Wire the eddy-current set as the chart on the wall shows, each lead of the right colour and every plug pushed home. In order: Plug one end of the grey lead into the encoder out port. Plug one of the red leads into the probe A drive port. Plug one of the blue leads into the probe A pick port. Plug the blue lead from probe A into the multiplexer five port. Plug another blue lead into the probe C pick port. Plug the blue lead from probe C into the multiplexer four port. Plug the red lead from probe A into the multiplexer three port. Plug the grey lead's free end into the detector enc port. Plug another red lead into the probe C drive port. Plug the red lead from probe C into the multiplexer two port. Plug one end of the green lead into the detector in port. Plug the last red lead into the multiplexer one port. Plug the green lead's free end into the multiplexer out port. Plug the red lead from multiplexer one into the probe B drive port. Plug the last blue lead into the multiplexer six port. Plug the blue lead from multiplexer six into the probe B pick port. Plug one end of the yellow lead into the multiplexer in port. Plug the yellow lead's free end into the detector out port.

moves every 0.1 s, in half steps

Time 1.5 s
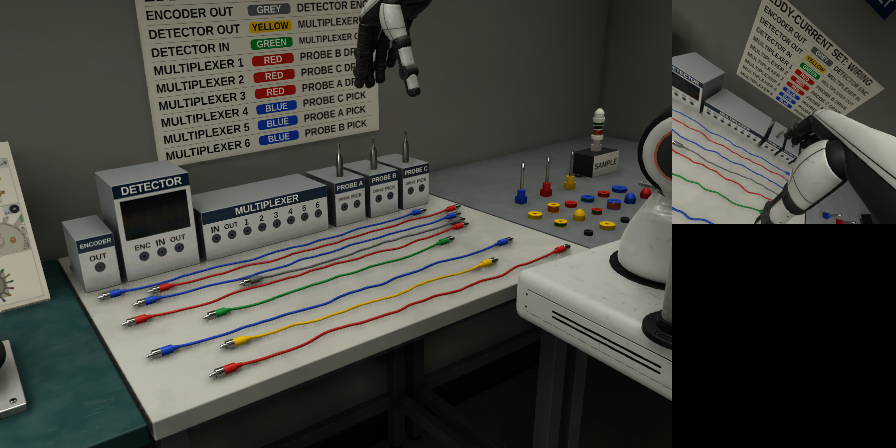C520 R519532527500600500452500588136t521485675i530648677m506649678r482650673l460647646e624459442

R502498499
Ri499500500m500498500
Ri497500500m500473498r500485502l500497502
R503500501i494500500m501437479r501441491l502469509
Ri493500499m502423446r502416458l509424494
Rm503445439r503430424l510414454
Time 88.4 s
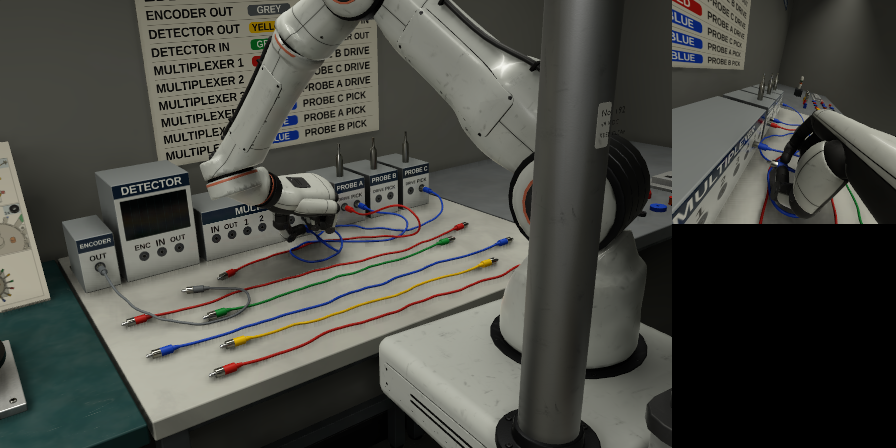C520 R479607543504588548585472545000t525550654i527577656m509564590r486560580l469560572e509490447

R484496535
R483498537497502499500
R485498528t500505498
R489496520i501495498m500500499r499501499
R492498512t500506497i501494497
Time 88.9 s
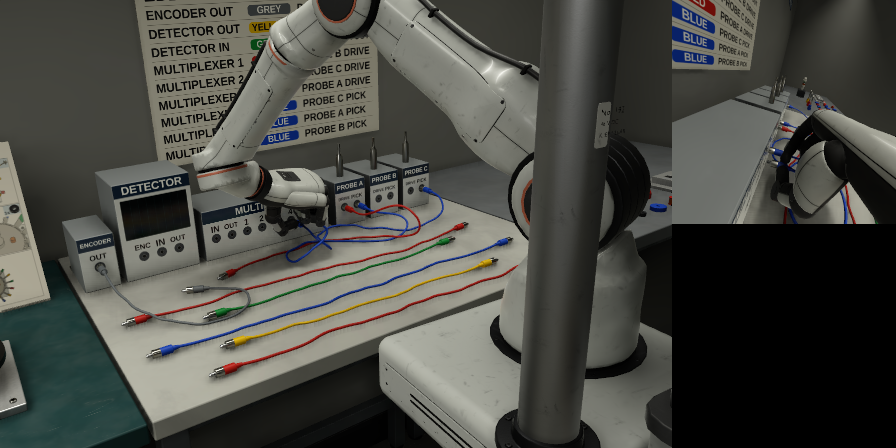C520 R475607551505589546585472544000t525550654i527577656m509564590r486561580l469560572e507495451

R495498509t500505498i501495498
R498498505t500504499i500497499
R500496504t501505498i500496498
Ri500495497
Rt502506498i501494497
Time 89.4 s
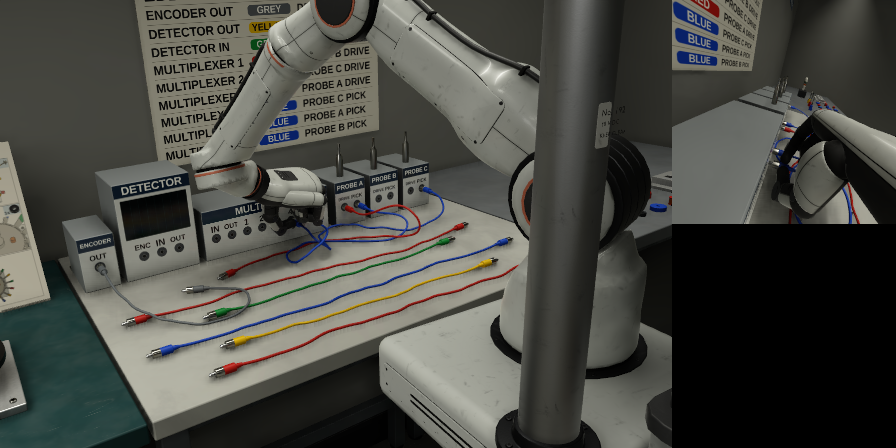C520 R474607552505589546585472545000t524550654i526577657m509564589r485561580l469560572e506496452

Rt502507497i501493496
Rt502510496i502491495
R500496504t503516492i503486491m500500501
R499496507t503518491i503484490
R499496507t504519491i504482490
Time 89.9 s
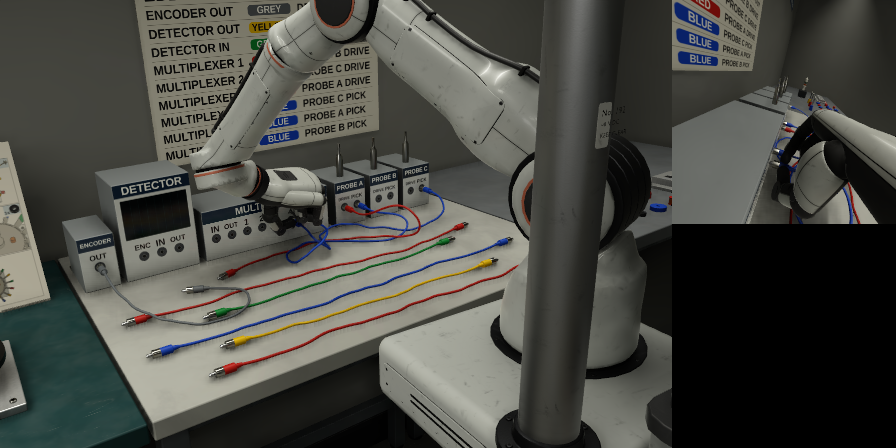C520 R473607552505589546585472545000t524551654i527577657m509564590r485561580l469560572e506496452

R499496507m500500499
Ri501482489
hold
hold
R499496507
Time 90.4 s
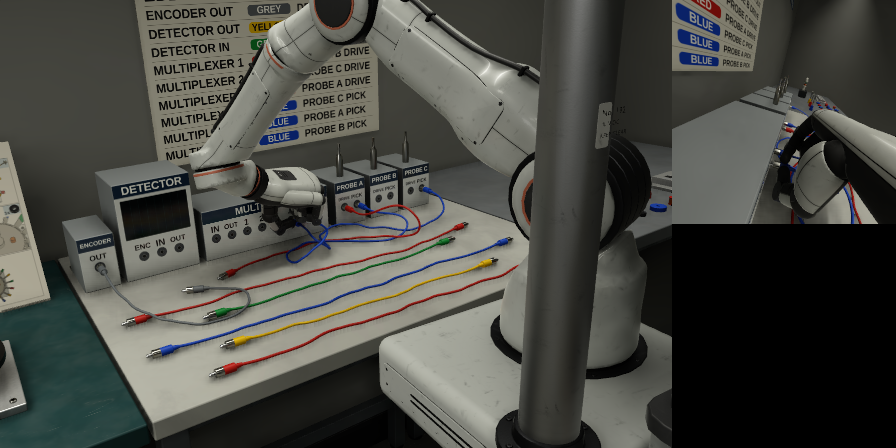C520 R473607553505589546585472545000t523551654i527577657m509564589r485561580l469560572e506497452

R496496510
R496496512
R494496513
R493496514
R494496513
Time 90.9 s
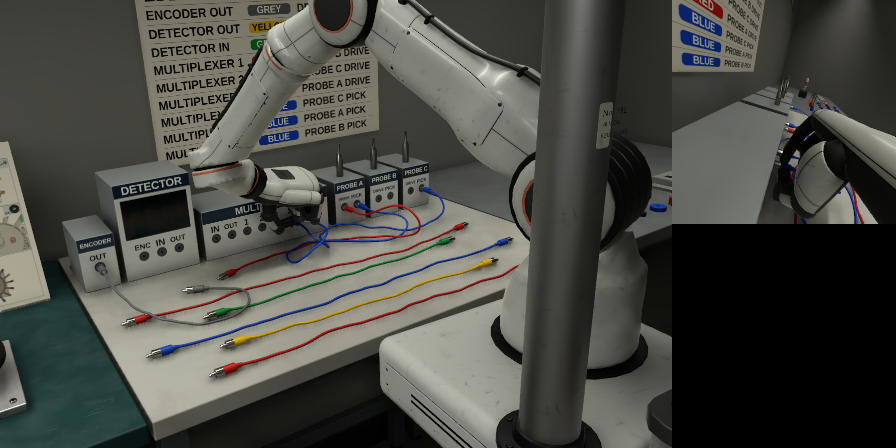C520 R472607554505589546585472544000t522551654i527577657m509564589r485561580l469560572e505498453

hold
R497494508
hold
Rt507518491
Rt505514494i502486492
R499494507t502505498i501495497
R500494504t500499500i500501500
R501494502t500499500
R504496498t500498500i500502500
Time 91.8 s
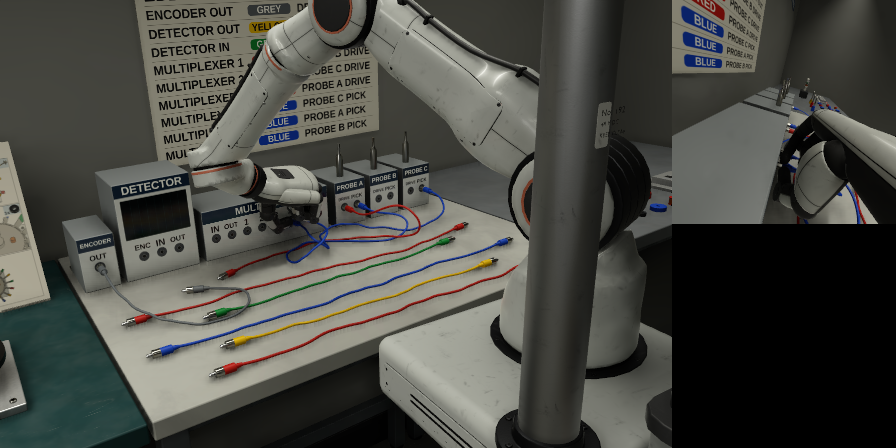C520 R471606555505589546585472545000t522550654i527578657m509564589r485561580l469560572e506498453

R504492494t500497500i500503500
R503486492498498501500t500494500i499507500m500499503r500499502l500499502
R506474483492494501500t501489501i498513499m500499508r500500505l500500504
R507464474486488503500t501486502i497516499m500497511r500497508l500498505
R506466472480480504500m500498510r500499504l501497508
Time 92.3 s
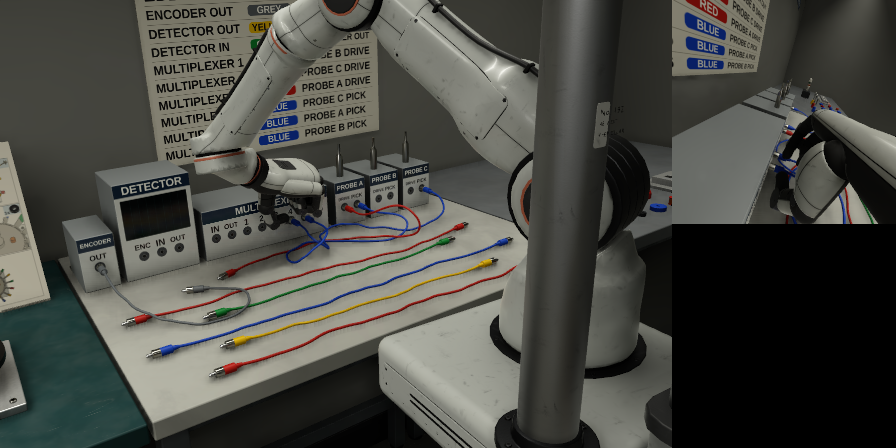C520 R472601551502591542583476550017t523539655i525591656m509562596r486560585l468559576e509491449

R504478472476476503500t501497499i499506500m500500508r501496506
R502486473474474506500r500497505l501500504
R499490470474472506500m500501503l501500503
R499494470475472508500r500500503
R497498471478470509500r500501502
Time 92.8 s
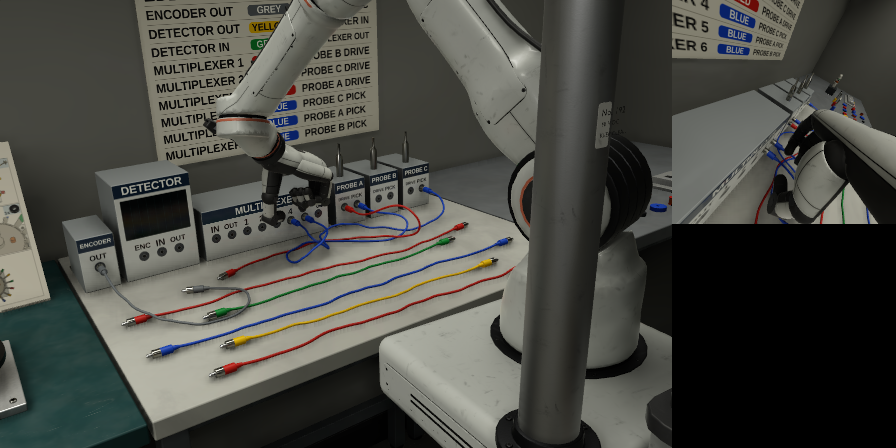C520 R471599543491597521570491571023t524535654i524597656m509562605r486556592l469556583e520479444

R494500470480468508500
R492500469482468509500r500501501
R488500470483468511500
R486500471486468512500
R481500475490466513500
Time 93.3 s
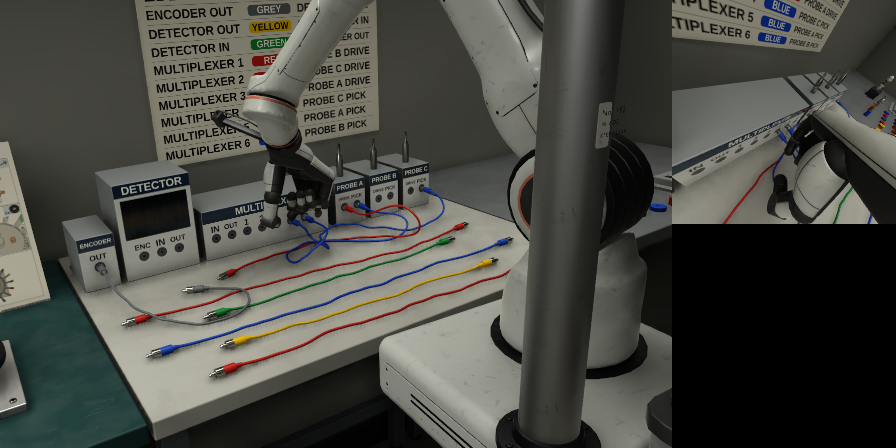C520 R467600533479598498543511590023t524536654i524597656m509562605r486557594l470556584e528473441

R478500477495466515500
R476498477498466516500
R474498478500466515500
R469502478503466514500
R469506476507466512500
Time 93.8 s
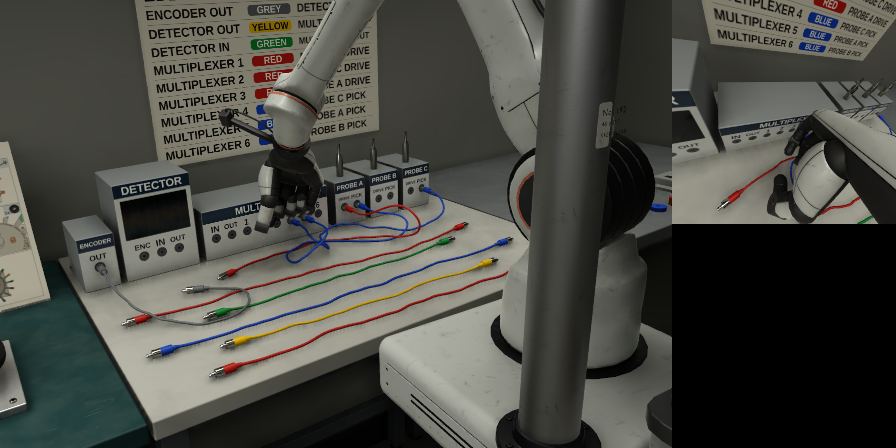C520 R459600526470595488510515598023t524536654i524597656m509562605r486557594l470556584e532471439

R472510475510466513500
R474514474512466513500
R476520473512468513500
R475522471510468513500
R478522472509474511500
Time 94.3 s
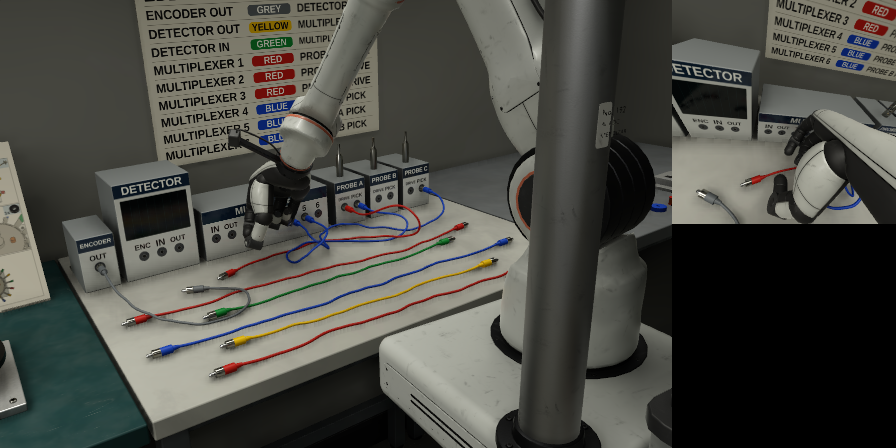C520 R450604519464593488476504597023t524536654i524597656m509562605r486557594l470556584e532472440

R484518476506480510500
R492510486
R500504494499498503500
hold
hold
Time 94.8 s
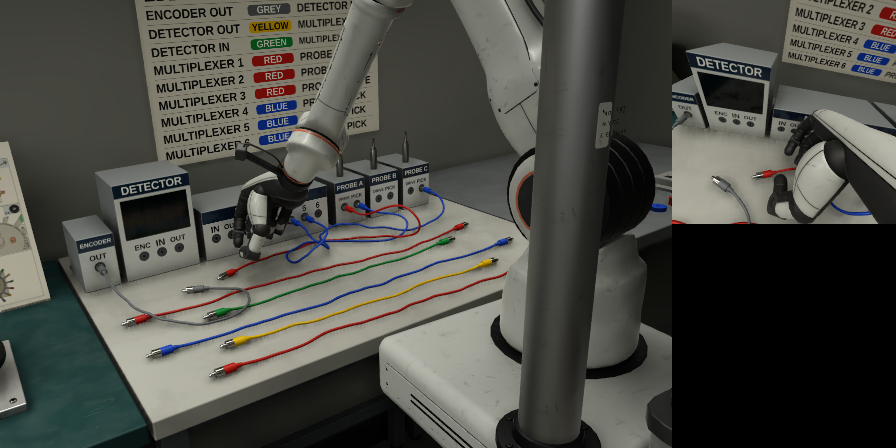C520 R448607516462591487467500594023t524536654i524597656m509562605r486557594l470556584e531473442

R482518488t500503500i500497500
R465536478t500505500i500495500
R471542482i500495500
R486536493t501503500i501495500
R497526497501502502500t501502500i501495500
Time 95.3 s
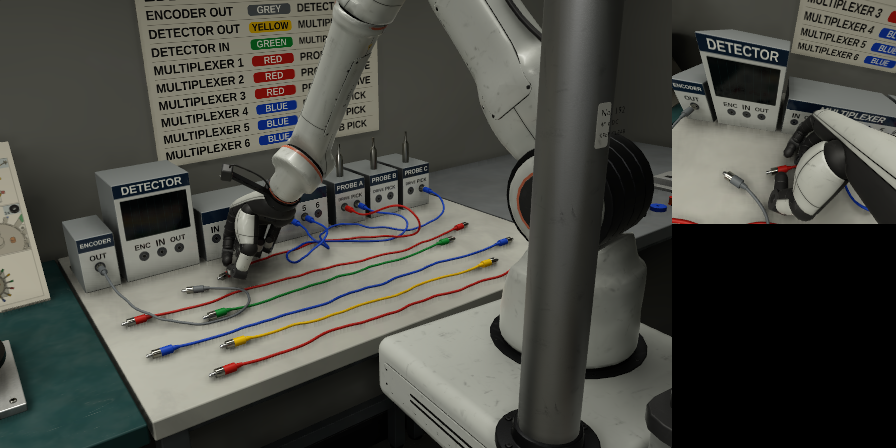C520 R442615513462591487467500594015t524540654i524592657m509562605r486557594l470556584e525477445

R501516497i501495500
R504506498t500502500i500495500
Rt500503500i500495500
Rt499504500i500495500
Ri500495500
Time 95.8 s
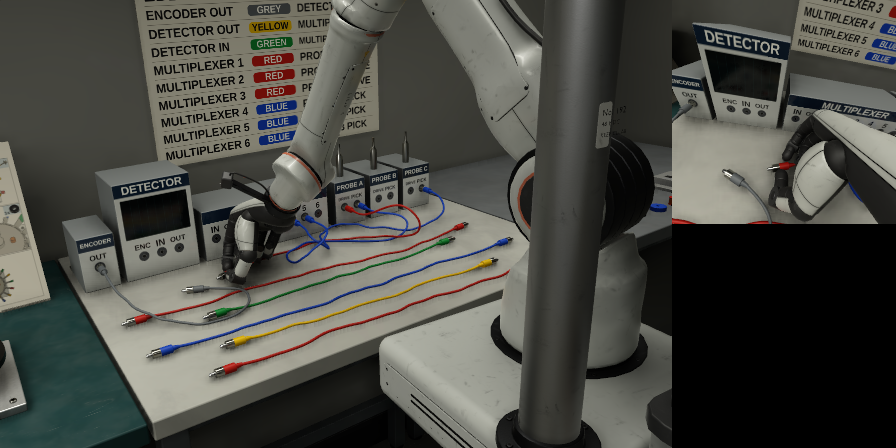C520 R441617513461591487468500595009t525543654i525585656m509562605r486557594l470556584e524478446

Rt499504501i500496501
Rt499504501i500496501
Ri501495500
Rt500504500i501495500
Rt500501500i500499499
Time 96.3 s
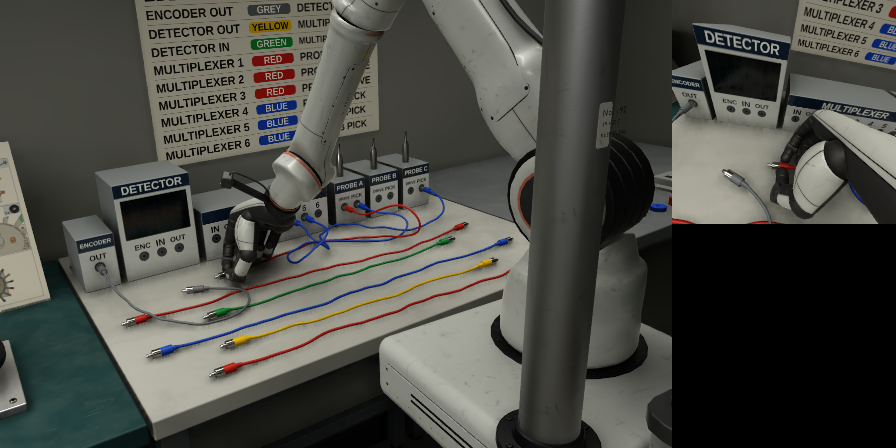C520 R441617513461591487468500595001t525548655i526578657m509562605r486557594l470556584e524478446

Rt500503499i500498498m500500498r500501497l500500498
Rt500505498i501496497m500499495r500500496l501500496
Rr500500496l501501496
Rt500505499i501494498m500500495r500500496l501501496
Rm500500495r500500496l501501497
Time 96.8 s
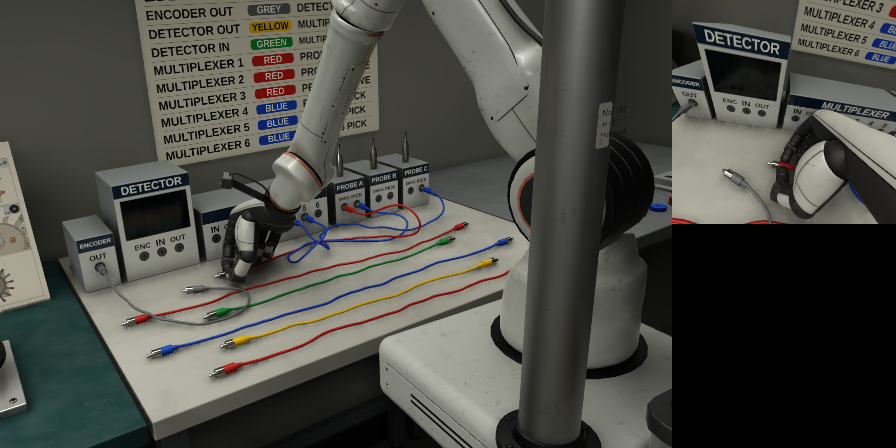C520 R442617513461591487468500595000t525549654i527578656m509561600r486557589l470557580e524478446

Rt500506498r500501496l500501497
Rm500500496r500501496l500501497
R502498499t500507497i501494497m500500496r499501496l500501497
R504480500496504500500t500509497i501492496m500500496r499501496l500501497
R507458501494510500500t500507497i501493497m500501496r499501497l500501497
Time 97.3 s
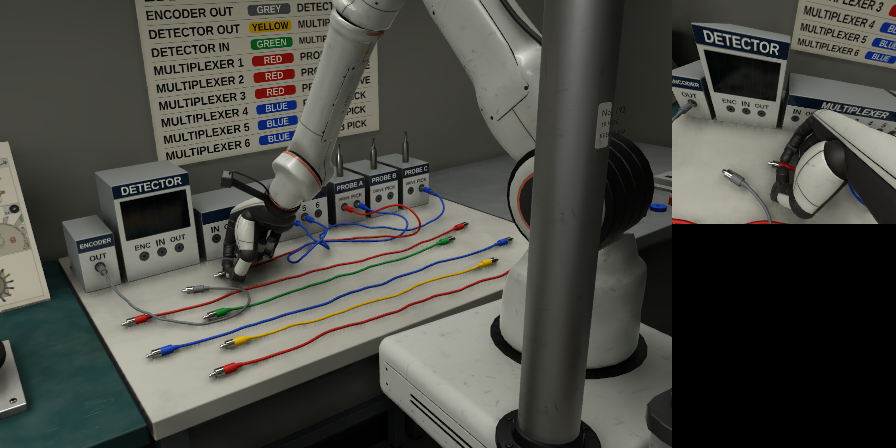C520 R442616513461591486469501595000t525550654i526577656m509561593r486558583l469559575e524478445

R516446507488518498500i501494497r500501497
R523456510483526494500t500507497i501493497m500502498r500502498
R528462515480528493500t500508496i501492496l500500499
R529470512478526494500m500501499r500502499
R530472516478528494500t501510496i502491496
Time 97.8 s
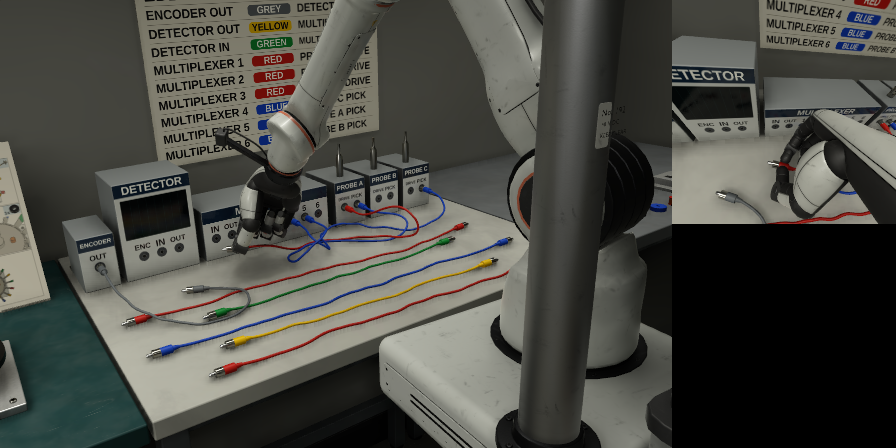C520 R447606515461590482489515598000t525550654i526577657m509564589r486560580l469559572e530472440

R532476515479528491500
R534480514485528489500
R535484516488530487500
R535490516492530486500
R532494515493530483500
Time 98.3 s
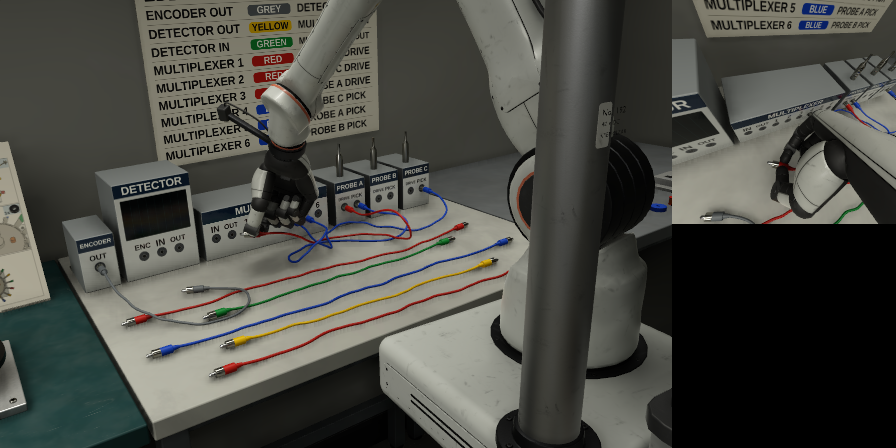C520 R456601520462590479521530593000t525550655i527577657m509564589r486561579l469559572e532471439

R532496515499532481500
R531500513503532481500
R529500514506530483500
R529500514508530482500
R527502513512530482500
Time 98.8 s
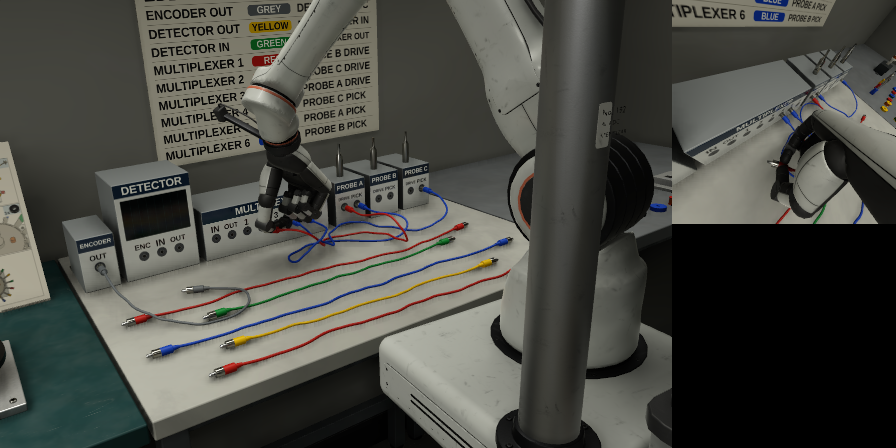C520 R465600525472596491552523582000t525550655i527577657m509564589r486561579l469559572e528473439

R526504511515528483500
R526504511517526482500
R524506512519526484500
R522508513522526485500
R519508514524524486500
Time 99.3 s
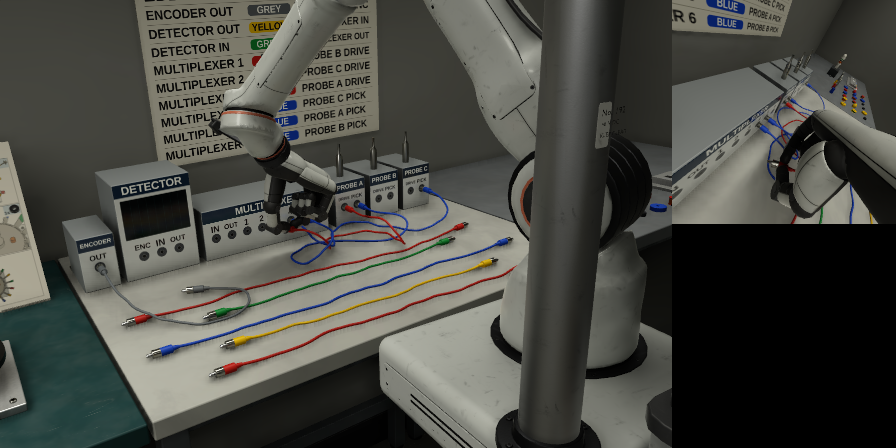C520 R472602529486598512574502568000t525550655i527577657m509564589r486561579l469559572e521477440

R513512516527522487500
R506516519528520489500
R497518520530518490500
R490516519531516492500
R489514515528512495500
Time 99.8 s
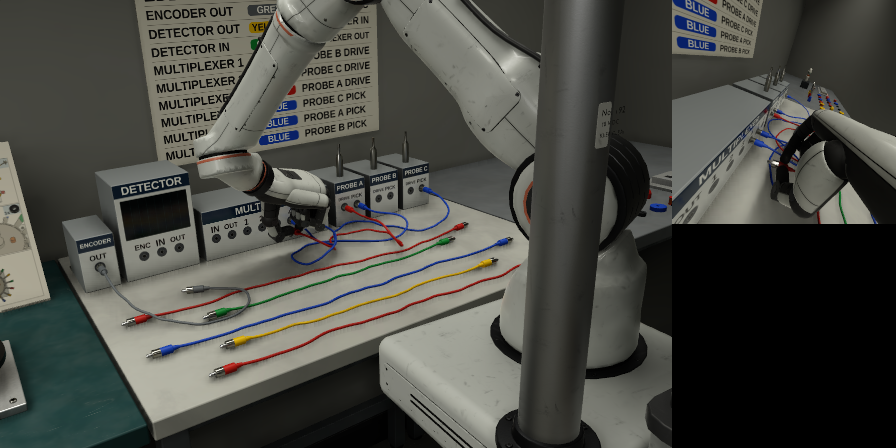C520 R473606536500592538584479550000t525550655i527577657m509564589r486561579l469559572e510486444

R490512513523508497500
hold
Rt501508496i501493496
R502498499502500499500t500505498i500495498
Ri500496498
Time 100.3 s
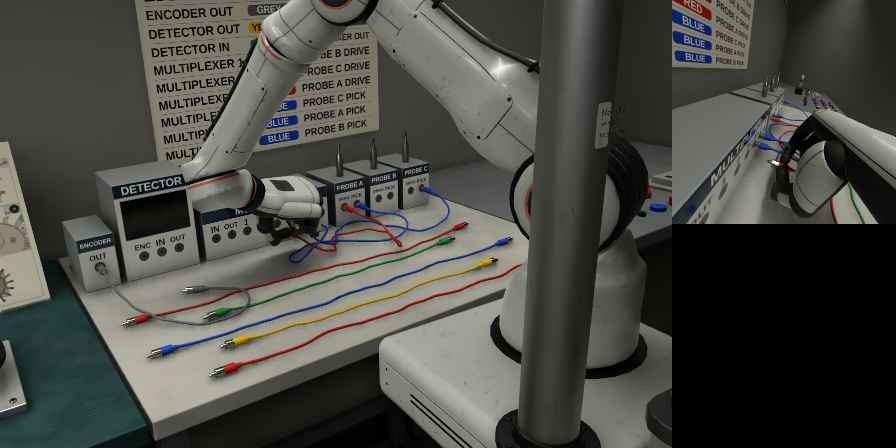C520 R472607538503588548585473545000t525550655i527577657m509564589r486561579l469559572e506491445

Rm500500501
R502498504r499500501l501500501
R495496519497496499500
R486496534495494498500
R482496535
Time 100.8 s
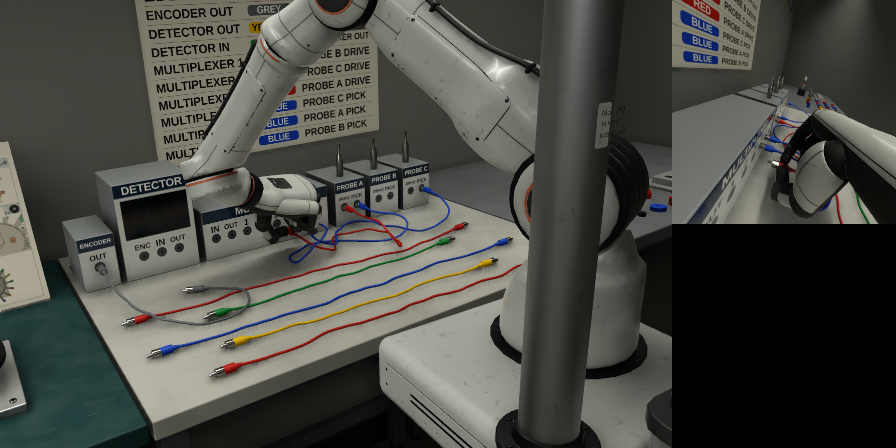C520 R470607542503589546584473547000t525550655i526577657m509564590r485561580l469559573e505493447

R483498528
R489498522
R494498513r500500499
R497496508
R496494506
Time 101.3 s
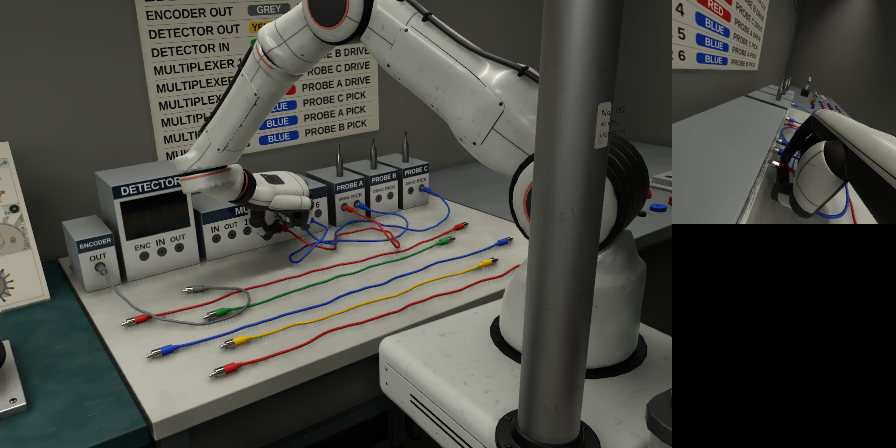C520 R467607547503589545584473547000t524550655i526577657m509564590r485561580l469559573e504497449

R498496505
Rt502506497i501494497m500500499l500500499
Rt503507496r500501499
Rt503508496i502492496
Rt503511495i502490494m500500501l501500500
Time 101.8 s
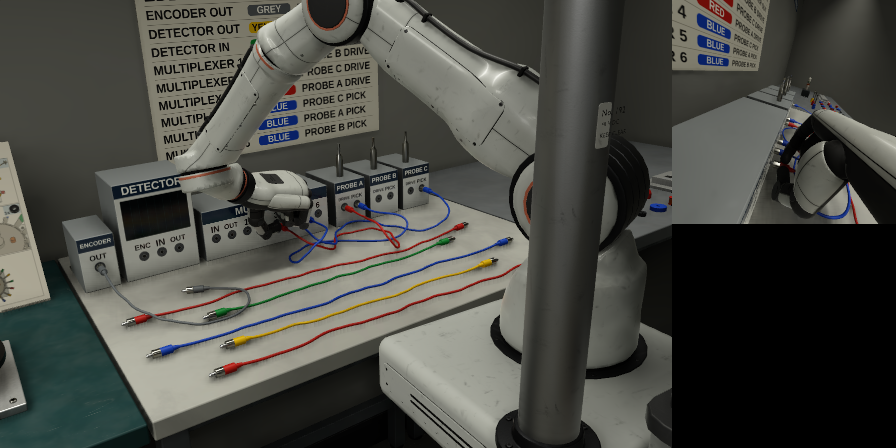C520 R466607548503589546584473547000t524550654i526577657m510564589r486561579l468559572e504497449

R498498505t504517492i503485491r500500501l501500501
R495496509t504519491i503483490
R494496511t504520490i504482489r499500500l501500500
R494494511m500500499r500500499
R492494512t505519491
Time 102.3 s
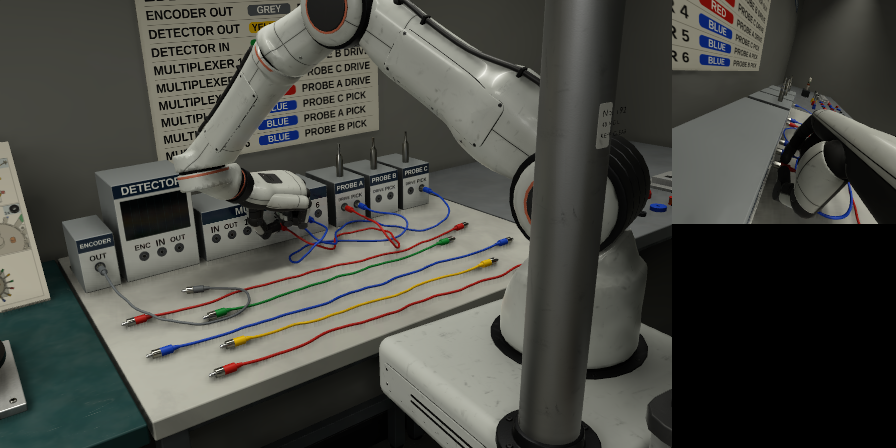C520 R465607549503589546584473547000t523551654i526577657m510564590r485561580l469559573e503498450

R491496515
R491496515
R496496510
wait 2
R495496509t503510496i502490495
R496496506t500499500i500499500
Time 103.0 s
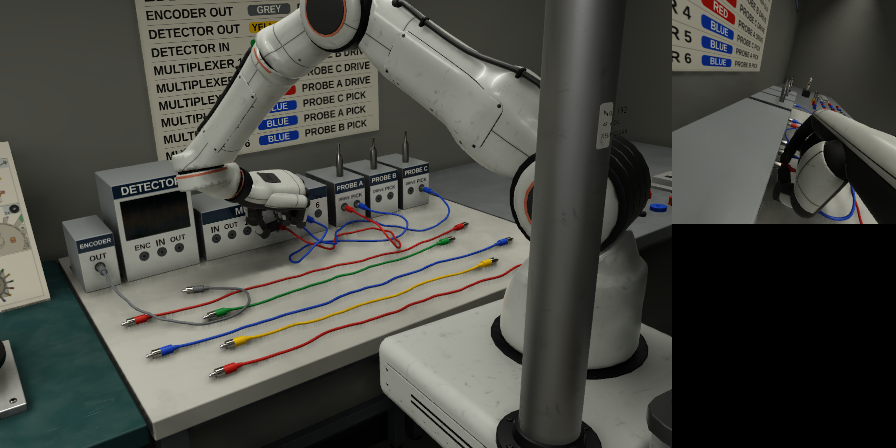C520 R465607550503589546584473547000t522551654i526577657m510564589r486561580l469559572e503499450

R499496503i500501500
R500496500t501498500i500502500
R502494495t501498500i500503500
R503484490500498500500t500497500
R504468477499494503500t501492500i499510499m500499506r500499502l501498504
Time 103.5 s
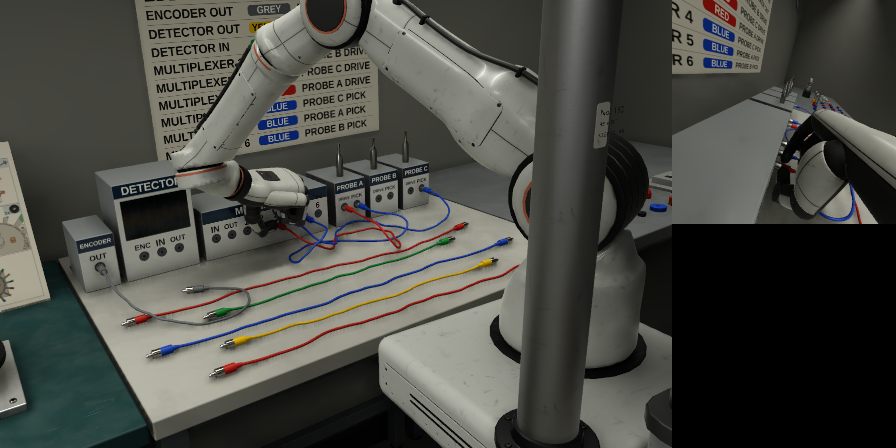C520 R464606550503589546584473548001t523549654i526580658m510564589r486561580l469559572e504497449

R505456459497490503500t500487501i498514499m500499508r500497509l500498504
R496460437496482506500t501486501i498516499m499501510r500499507l501497508
R483474421492474507500t500493500m499500509r500499504
R470486415490470508500m500499507r500500503l500500504
R465494419489470509500i500501500m500499505l500500503
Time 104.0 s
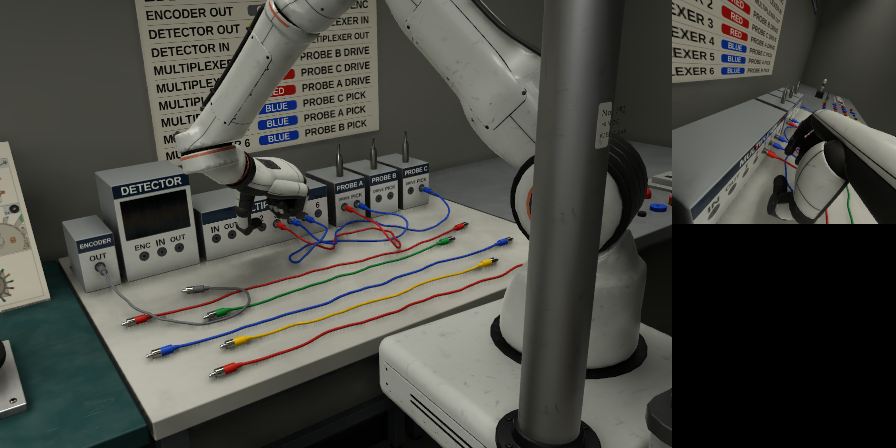C520 R460597531489591541574480565024t523535655i524598656m509562603r486558588l469556581e512481437

R458498422489470509500r500500503
R451498423489470509500t501501500r500500503l501500502
R450506425489470509500r500500503l501500502
R452516429489470511500r500499502
R454528430489468511500r500499502
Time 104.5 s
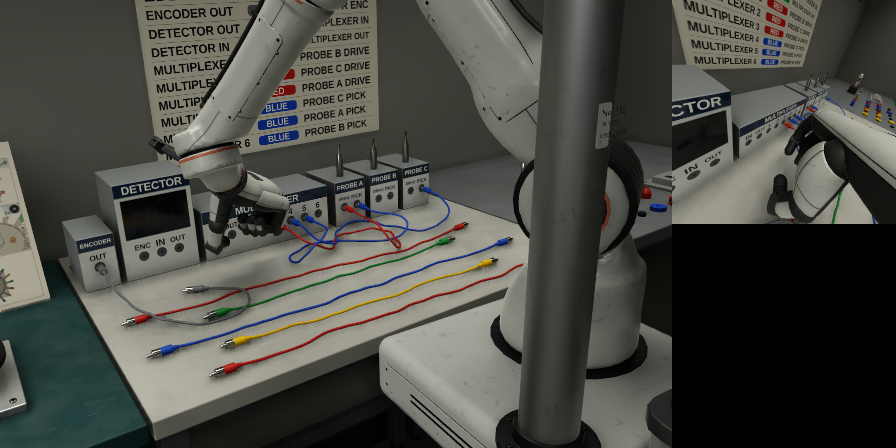C520 R445599510471592527553492584023t524536655i524598657m509562605r486558592l470556584e517474428

R460534432489470511500
R469534446490476508500
R480526461493482505500
R491514478
hold
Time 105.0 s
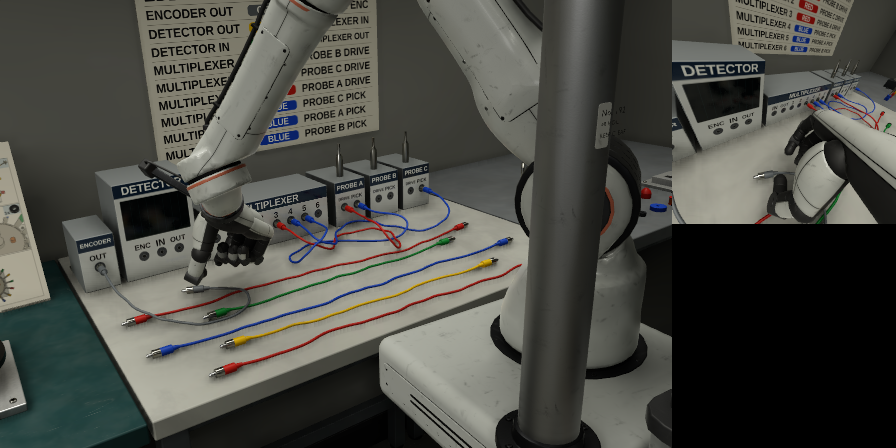C520 R437607496463591515536499593023t524536655i524598657m509562605r486557594l470556584e516474425

hold
hold
hold
R483516505500506500500t500503500i500497500
R467534509501512502500t500505500i500495500
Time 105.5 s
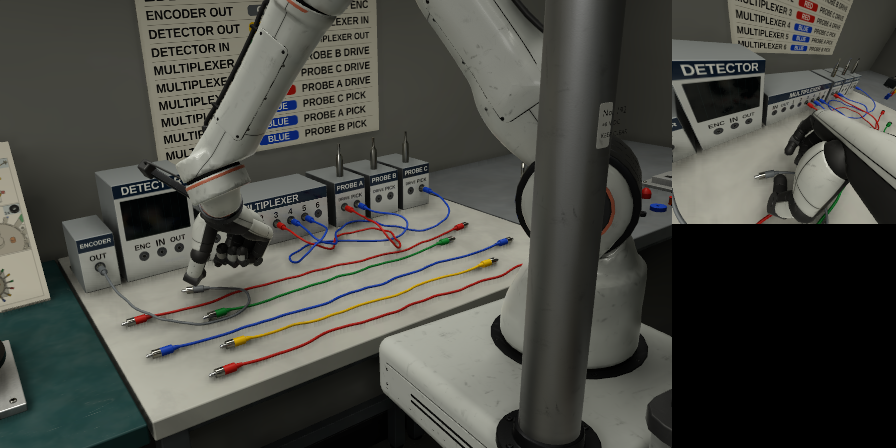C520 R435608497462591515538500593022t524536655i524597657m509562605r486557594l470556584e514475426

R473542507500512500500i500495500
R490536502i501495500
R500524500501502502500i501495500
R502514499t501502500i501495500
R502506499t500502500i500495500
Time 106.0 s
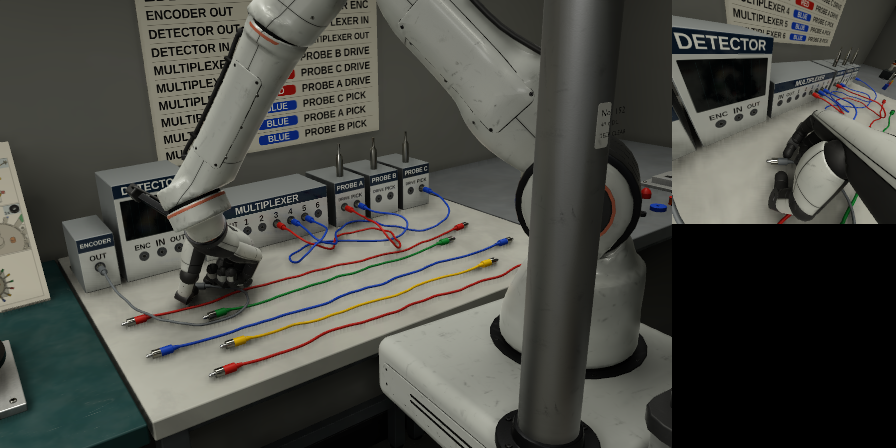C520 R431617498463591518544500590014t524541654i525590657m509562605r486557594l470556584e506482428

Rt500503500i500495500
Rt500503500i500495500
Rt500503500i501496500
Rt499503501i500496501
Rt499504501i500496501
